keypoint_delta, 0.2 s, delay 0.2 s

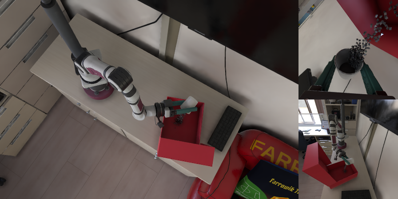R 196 1066 296, 98 12 17, -20 64 74, 52. Camera 2006, 0 96 29, 100 0 0

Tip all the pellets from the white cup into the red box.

R496494499498501491507481496
